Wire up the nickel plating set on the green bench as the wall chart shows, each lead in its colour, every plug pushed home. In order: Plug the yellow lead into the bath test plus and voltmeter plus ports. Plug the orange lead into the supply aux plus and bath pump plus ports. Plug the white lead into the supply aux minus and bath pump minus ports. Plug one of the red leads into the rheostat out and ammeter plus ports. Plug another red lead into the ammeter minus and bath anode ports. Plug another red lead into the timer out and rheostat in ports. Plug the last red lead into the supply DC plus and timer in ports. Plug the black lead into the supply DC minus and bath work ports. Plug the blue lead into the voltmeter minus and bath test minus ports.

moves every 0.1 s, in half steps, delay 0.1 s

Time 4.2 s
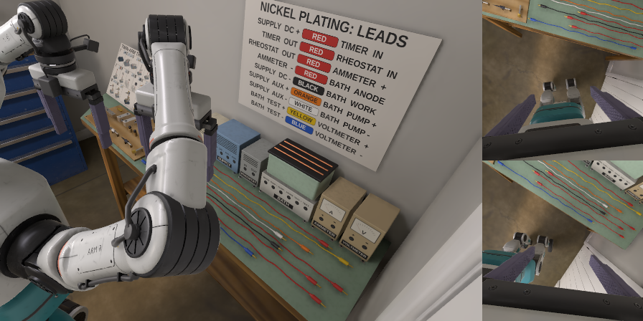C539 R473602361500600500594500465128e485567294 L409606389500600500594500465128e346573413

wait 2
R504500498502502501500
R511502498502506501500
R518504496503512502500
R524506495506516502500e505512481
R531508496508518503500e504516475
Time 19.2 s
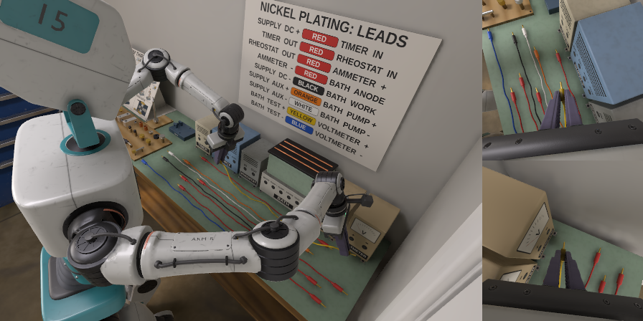C539 R592683370541590486459504409011e522609319 L490673458487594531583493556011e436588473

R502482501488468499500e497482488 L548434471500534490500
R500482503487466500500 L552444467502534491500
R502484504487466500500 L558464459502536491500
R503486502488468499500 L564482454500536490500
R503488502488468499500 L571500449500534490500e526504467
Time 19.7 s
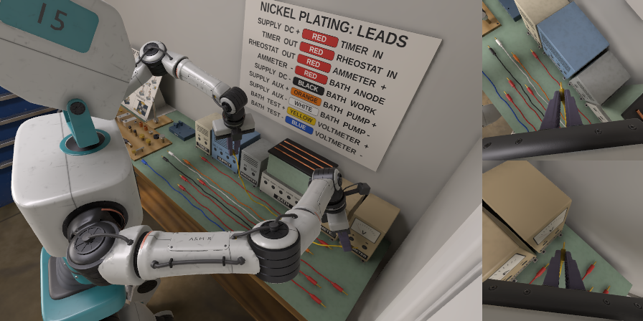C539 R592678370545589489490493401011e521605316 L504656449505594533596486524011e438582467

R500490503487468500500 L573510446500534490500e530510465
R500494503487468500500 L574514444501536488500e530516468
R501496506488468499500 L574514444499536489500e529518469
R501498506488466499500 L576516443499536489500e530524468
R500500503487466500500 L576516443501536488500
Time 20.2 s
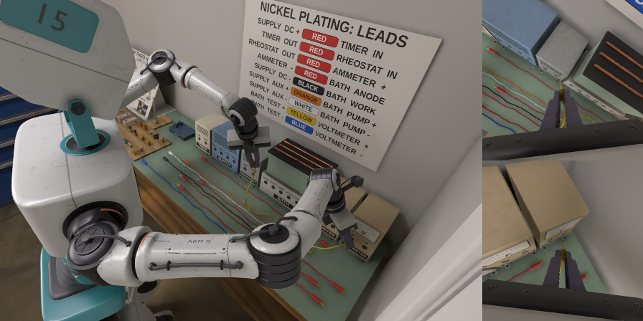C539 R593676371548587493518482403011e521604313 L522658436522593529597478495011e446585457

R500504503487468500500 L570524443501536488500
R500504503488468499500 L565532447499536489500
R500508503488468499500 L560546453499534489500
R499510504488468499500 L554556454500534490500
R499514504487468500500 L550562456500536490500
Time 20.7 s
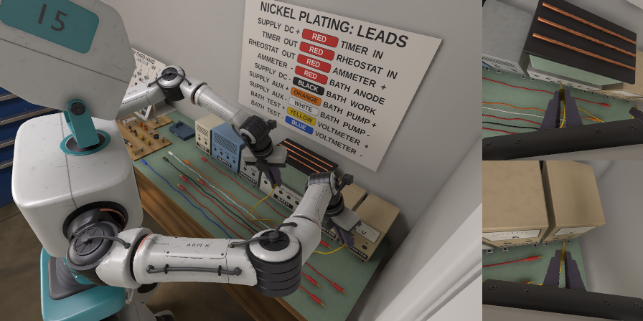C539 R593677372551586499549470418011e520604310 L543666419540590517586469460011e454594449

R499514504488468499500 L545562459500534490500
R499512502493476499500 L536552464499528492500
R499510502494484501500 L525536474501520493500
R500506500497492500500 L514520488
L504508498498502499500
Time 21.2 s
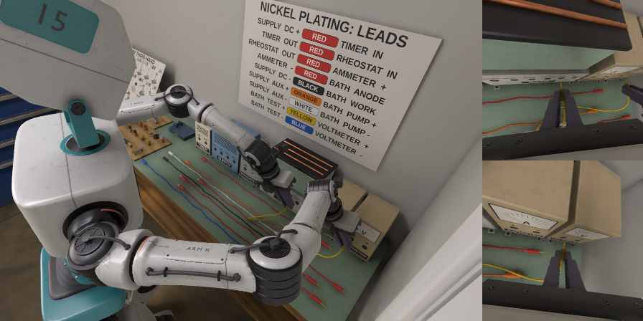C539 R593680373551586504567463436011e520605307 L554680409550586505569463438011e458606446

hold
hold
hold
R503506505497498500500 L505506504
R507512511 L509512507501500498500
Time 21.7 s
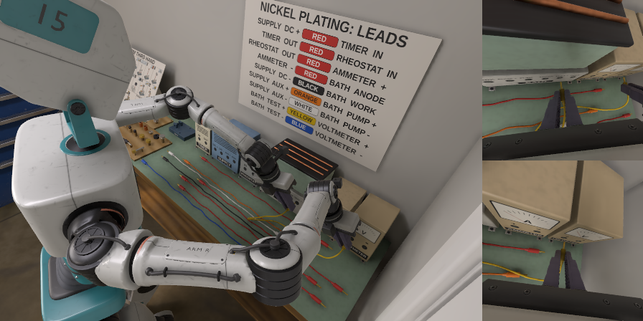C539 R593680373551586504568463437011e520606307 L554681408551586504569463438011e458607446

R509510512 L508512509
R510502510 L508504509
R510500510 L510498510
R510500510 L510500510
R507498511 L507500511
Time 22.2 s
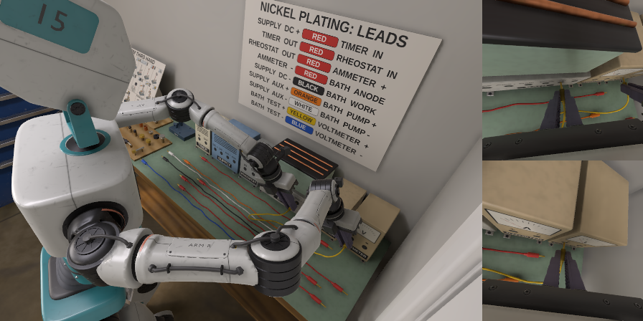C539 R595682375551586504569462438011e521607312 L556683410551586504568462437011e459609445

hold
hold
hold
hold
R510498513 L510498513
R517498521 L517498521
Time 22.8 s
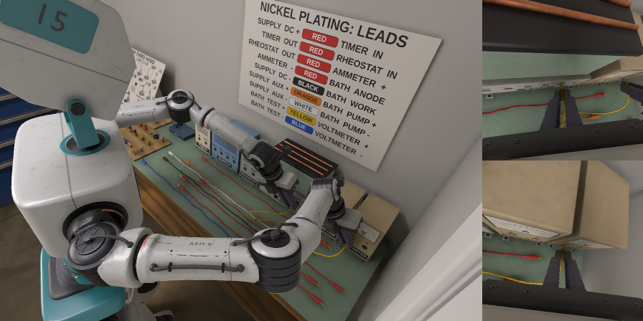C539 R596682376550586503568462438011e521607313 L558683411551586504568462437011e459610445

R517498521 L518498522
R517498521 L517500521
R514498518 L515500520
R510498513
R504498508 L504498508
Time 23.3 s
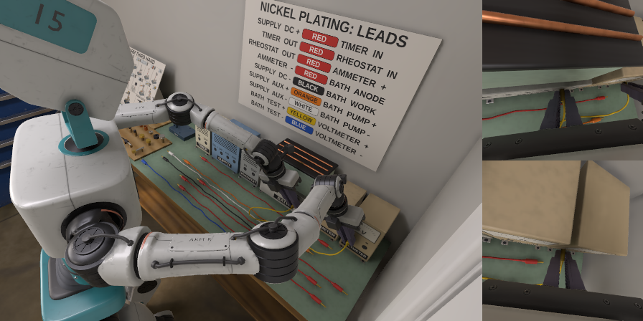C539 R598682378549587502568462438011e522608318 L559683413550586503568463437011e459612444

R498498503 L497500500
R497498500 L496500499
R496498502
hold
hold
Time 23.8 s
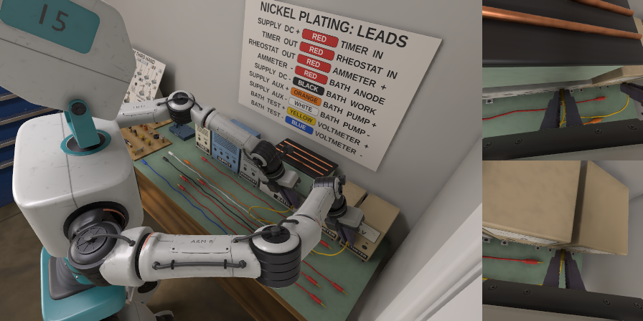C539 R598682378551586503568462437011e522608315 L559683413552586504568462437011e459611445

hold
hold
R496498502500498500514 L497498500500500503514
R496498502500498500509 L496498499500500503509
L496498499500500500500
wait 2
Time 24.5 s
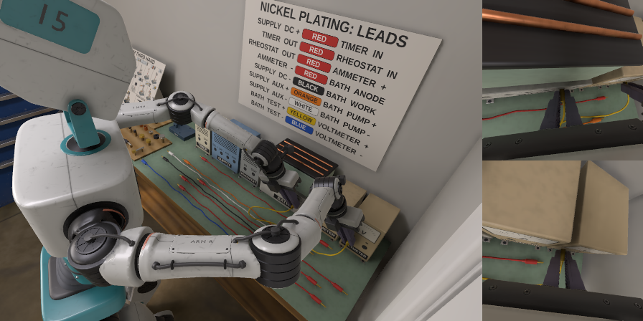C539 R597682378551586504568462438015e522608315 L559683413551586504568463437016e459611445

hold
R495488496502504501500 L496490499500496500500
R482464494503510500500e496474489 L484466498500492503500
R474454495506518499500e493466487 L463456509499484504497
R474468495507526501497 L439462529499474507500
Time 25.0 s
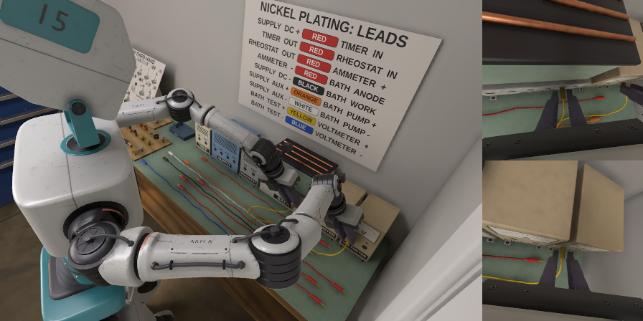C539 R596680378551586503567463436020e521605314 L558681413551586505569463438020e459608445

R478484495507532501500 L427476547500468510500
R480490500509534502500 L423486556500466510500
R480492500509534502500 L419490558500466510500
R480494500509534502500 L417492557499464512500e470462535
R480496500508534499500 L417494557499464512500
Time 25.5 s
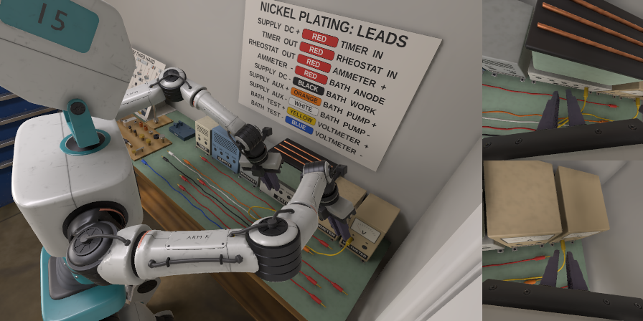C539 R589673377550586495545469416017e520601315 L538673425541589518587468462017e452596456

R481498498508532499500 L417496557500464513500
R481498498509532502500 L416500558500466513500
R481498498509534502500 L416502558499466512500
R481502498510534500500 L416500558500464510500
R480502500510534500500 L416502556501464511500
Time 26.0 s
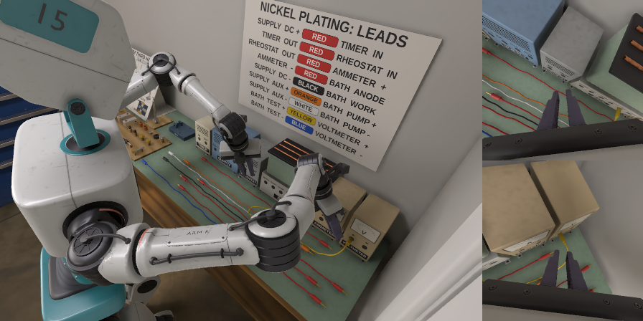C539 R584672376547587487515477404017e520600318 L515672441524593528597477493017e442588467

R479504501509534502500 L415502556500466513500
R479504501507534501500 L416502556499466512500e460486532
R477506500508534499500 L416500556500464510500
R477506500510532500500 L415498553500464510500
R477508497509532502500 L417502554500466513500
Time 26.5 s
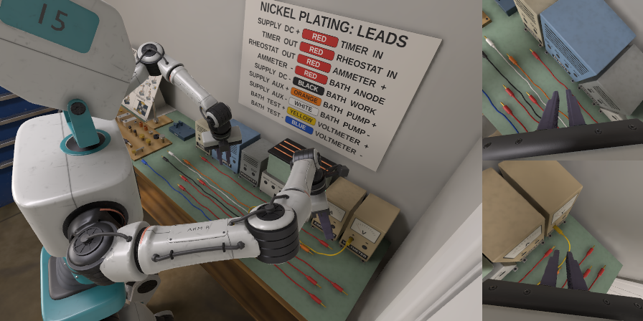C539 R578673377542589480483486402017e520601322 L492672456506594533596485525017e431585476

R477510500509534502500 L418506553500466513500
R477512500510534500500 L418510553500464510500
R476512501510534500500 L419514551500466510500
R476512501509534502500 L420520549500466510500e455506528
R479510501507532501500 L420522549500466510500e455508525
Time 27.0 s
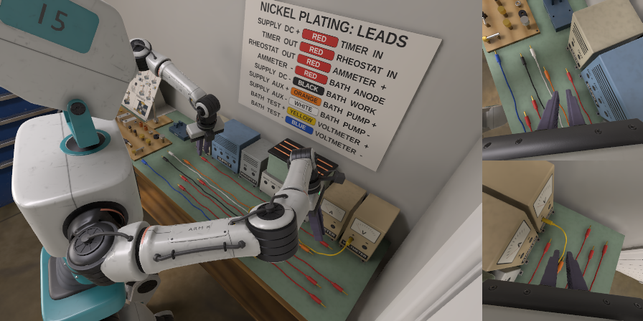C539 R571676376534591476453495412017e520602324 L470674470486594531583494555017e418586486

R481510498507528501500 L431520542500470510500e459518526
R486508499507520501500 L447514532501478508500e469528524
R493504499503512500500 L467510520501486506500e478526518
R497502500500506500500
L499500502
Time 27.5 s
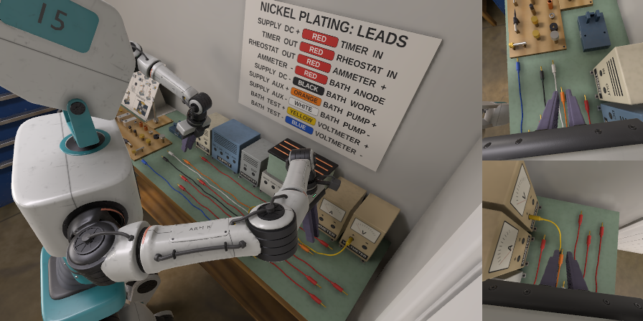C539 R567678376528593475434499425017e521603325 L453678480473593525568500573017e407591493

R500500500
hold
R505500497499500504483 L500502500
R511504489499500512500 L501504498497500500500
R520508480495502519500 L503508500494500501500
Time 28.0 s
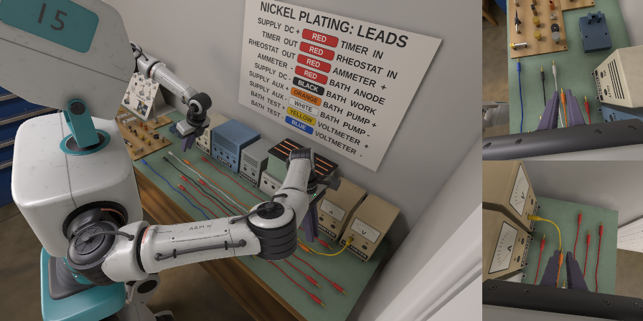C539 R567678376527593474433499425017e521604325 L453678481472593525568500574017e407591493

R528508474493502525500 L503510500492498501500
R524514476494502523500 L503510500492498501500
R513526480496502515500 L504512498492498501500
R504536485498502506500 L504514498490498503500
R500544490499500502500 L502516497489498501500
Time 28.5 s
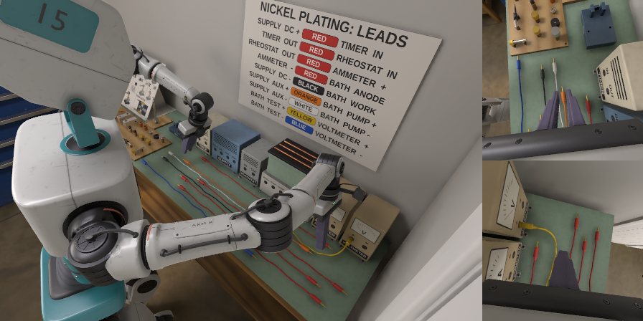C539 R572681371508595470434483427000e521609333 L454681480471594519567505574017e407594494

R496548492 L502514497489498501500
R495546493 L501514498489498501500
R497534495 L501514498489498501500
R497518498 L502514497489498501500
R498506499500500500517 L501510498
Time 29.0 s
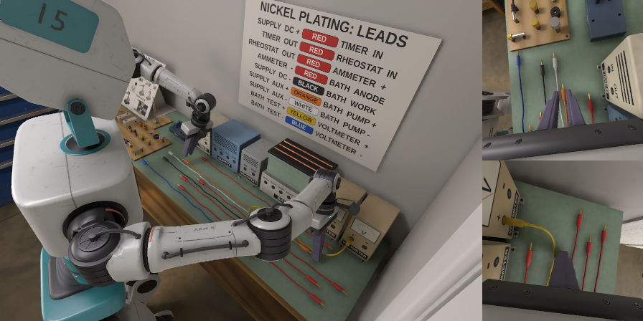C539 R572694368507595469434481427000e521615332 L454685480469595508565515574017e407597495

R500502500 L500504500497500500500
L500500500
hold
hold
hold
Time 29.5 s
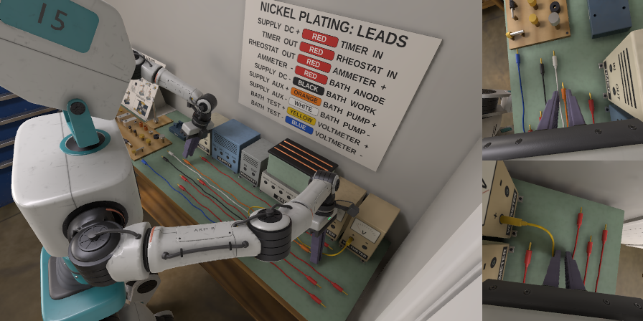C539 R571694368507595469434481427017e521615331 L454686479469595504565518574017e407598495

R505502507 L500504500
R513502516 L501510498
R510502523 L501518498497498500500
R493502522 L500520500
R478502521 L498520499500500500500
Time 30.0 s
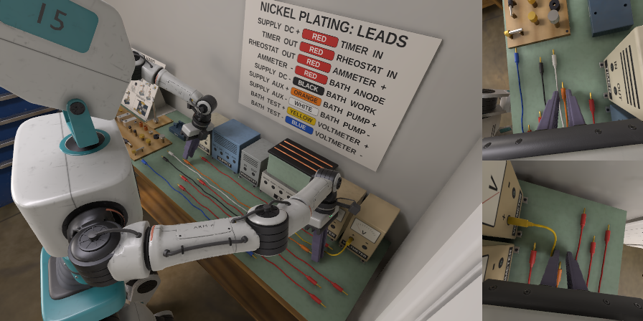C539 R573694370506595469434480428016e520616336 L455688479469595503564519574017e408600495

R471502523 L500518497
R473502525 L500518497
R474502523502500501500 L498516499
R478502518 L498512499
R484502513 L498510499
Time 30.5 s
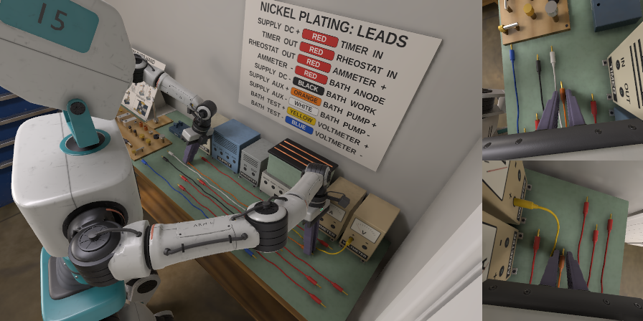C539 R567694376507595469434481428017e520615337 L454693479468595503564519574017e409602496

R492504507
hold
L500502500
R498502503502500501483 L500502500500500500483
hold
hold
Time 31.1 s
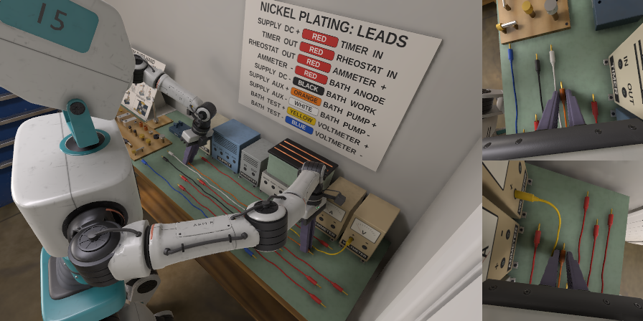C539 R565695378507595469434482428017e520615337 L454695478469595504564518574017e409602496

hold
R501502498
hold
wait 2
R497476508500494500500 L510476500500506500500
R495452516500486500500 L520450498500514500500
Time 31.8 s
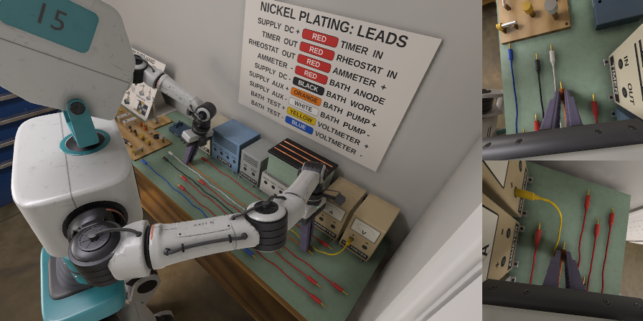C539 R565695378507595470434482427011e520615337 L454695478469595503564519574011e409602496

R493440525503478500500e497460500 L522446497500522497500
R491444528504472501500 L522458497501530496500
R488446529504468501500 L521466499501534496500e505476491
R486450527504466501500 L521468499501534496500
R486452527504466501500 L520472498501534496500
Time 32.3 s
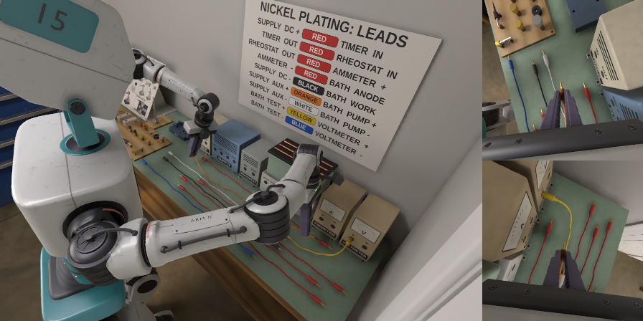C539 R563682384512596474449483416011e520606336 L459684478472596509578517560011e410597494

R485454529504466501500 L520474498498536496500
R484462530504466501500 L522478497498536496500
R482468532504466501500 L525482497501534496500
R480476535504466501500 L528484494501534496500
R476484540504466501500 L528488494501536496500
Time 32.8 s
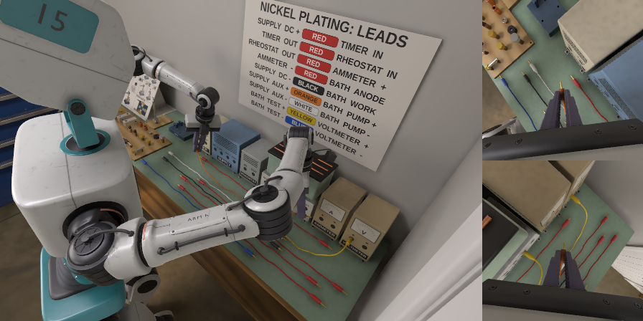C539 R558669393520597484482487402011e519600333 L466676477482597518595513528011e410594493

R474492543506466502500 L529490492499536494500
R471498546506466502500 L532492492499534494500
R469504546506466499500 L535496492501534496500e511492493
R470506548506466499500 L536500490501536496500
R470508545504466501500 L536502487499536494500
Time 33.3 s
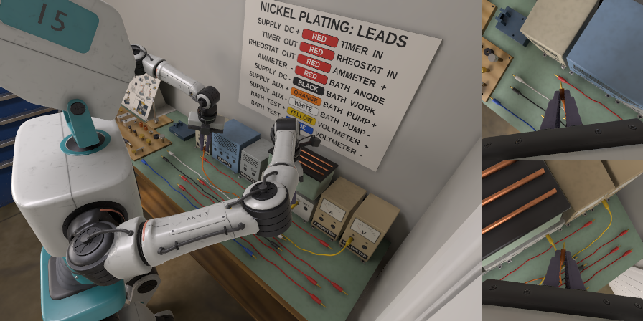C539 R552667403522597494512492401011e518599334 L473674475492597522600509498011e413592491

R469510546504466501500 L534506486499534494500
R468514544506464499500 L531508486499534494500
R469518539507464501500 L528510487499536494500
R470524538506466502500 L526512487501536496500
R470528535504466501500 L526514487501534496500
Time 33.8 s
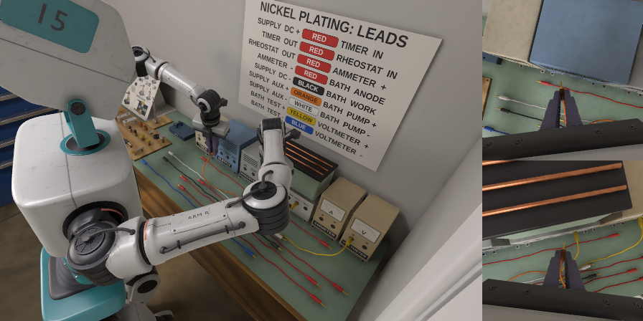C539 R542670417522597508547496412011e518602337 L483675472505597523592504461011e415594491

R470534532506466499500 L524518486499534494500
R473536527506468499500 L520520485499532494500
R478530521504476501500 L514516488501526496500
R485520516503482500500e500506503 L509512492500518497500
R491510508 L505506497498510499500
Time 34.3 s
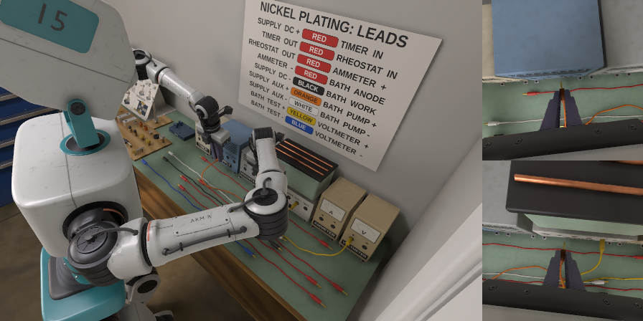C539 R535678424518597517570500428011e519607338 L489679468516597520578501437011e415597492

hold
L500500500
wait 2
L500500500
R505504504499500502500 L503504502503500500500
R510512510 L508510506
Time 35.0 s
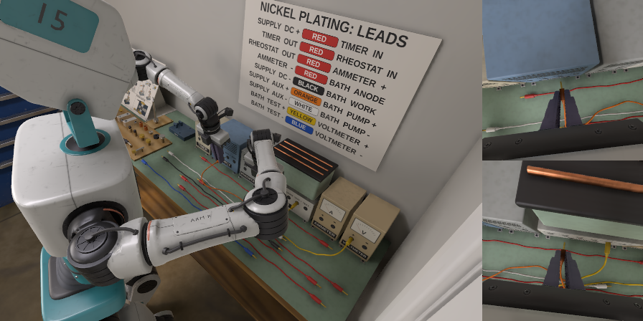C539 R534680426518597519574500432011e519607338 L490681467518597519573500432011e415597492

R510514513499500502500 L510512510501500498500
R511508511 L510506510
R510500510 L510500510
R510498513 L511498511
R508500509 L508500509
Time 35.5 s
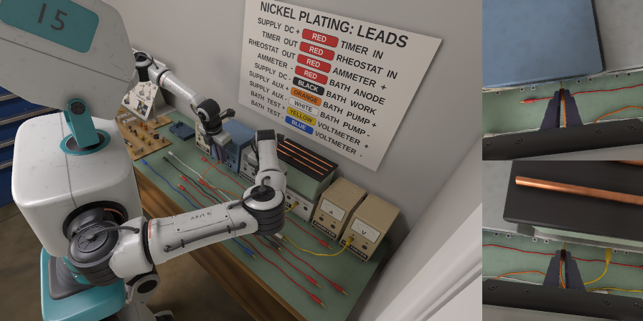C539 R537682429516597518574500432011e518609342 L492682470518596520573500432011e416599492

R506500505
L503500502
hold
hold
R510500510 L511500511e507494495
R516500518 L518498519
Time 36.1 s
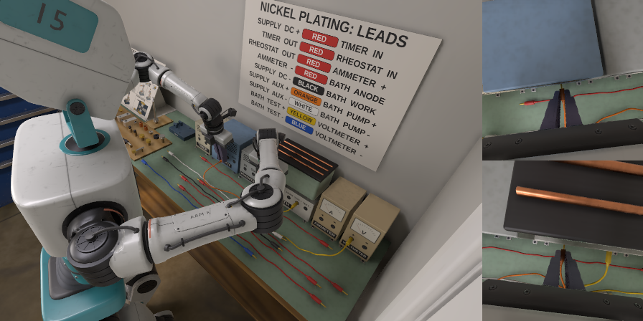C539 R538682430516597518574500432011e518609344 L493682471518596520573500432011e417599492

R518500519 L518500519
R519500518 L518500519
R516502515 L515500517
L511500511
R506500505 L506500505
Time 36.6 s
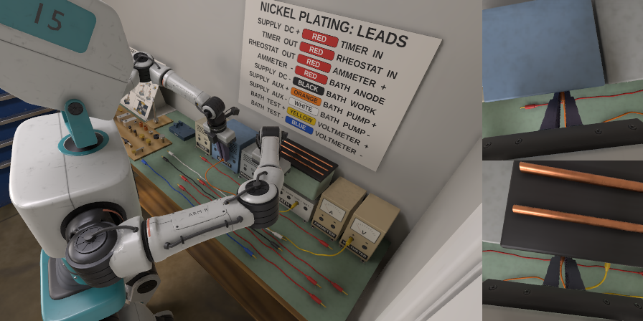C539 R539682432515597517574500432011e516610347 L495682473517597519573500432011e418599491

R500500497 L500500500
R498500496 L498500499
L498500499
hold
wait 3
L498498496
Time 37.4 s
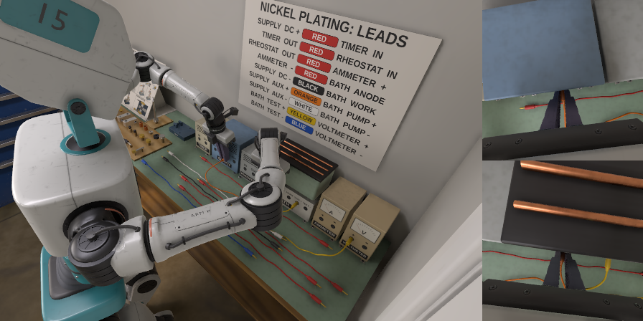C539 R539682432517597519574500432011e517610345 L495682473518596520573500432011e417598491

L497498495
hold
hold
R498500496499500502514 L497498495500500500514
R498500496499500502509 L497500495500500500509
L497498495499500502500
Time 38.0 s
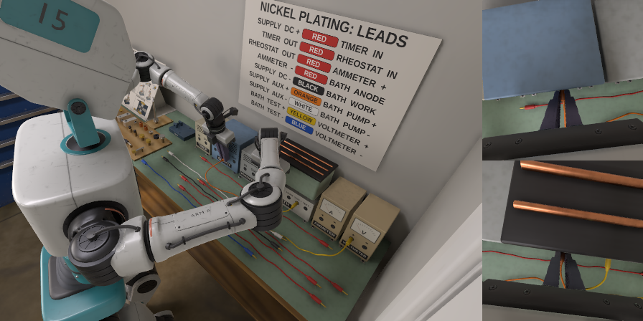C539 R539682432516597519574500432011e517610345 L495682473519596521574500432011e417598491

hold
L498498499
hold
R498486496500504500500 L496488499500496500500
R493460487500510497500 L486464492500490500500
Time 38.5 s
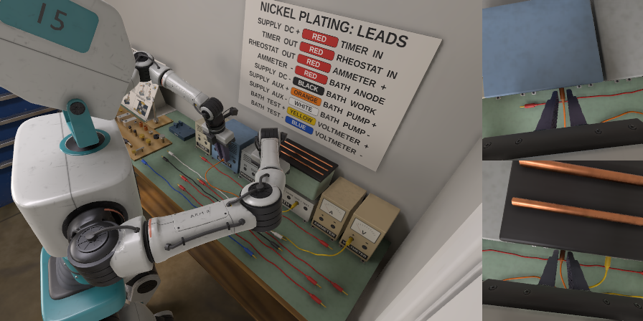C539 R539682431516597518574501432020e517610345 L494682472518596520574500432020e417598491

R492452478500518497500 L475454493503482500500
R498464473500526497500 L465464503503474500500
R505482471500532497497 L459478513502468501497
R507490472500536497500 L457488519502464501500
R507494472500536497500 L455492518503464500500
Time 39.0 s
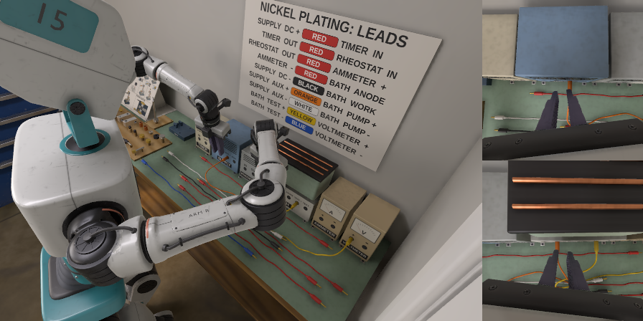C539 R538674426522596515559499419020e518604341 L487673472514596525585501448020e413594492

R509494472500534497500 L455494518504464501500
R509496469500534497500 L453496521503464502500e480488502
R509498466500536497500 L451496520502466501500
R510498465500536497500 L448498520503466500500
R510498462500534497500 L447498522504464501500
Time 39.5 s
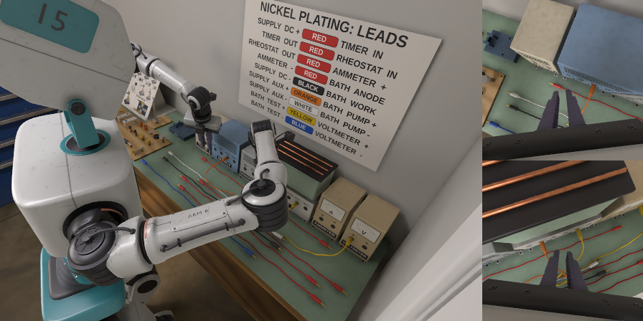C539 R541672417528596506528498404017e518601338 L474672478505595530598502480017e407591493

R511498460500534497500 L450500522503464502500
R509498459497536498500e499488492 L451500520502464501500
R508500461498536496500e499488492 L450500519503464500500
R508502463500534497500e500492490 L450500519503466500500
R508504463500534497500 L451500517503466502500
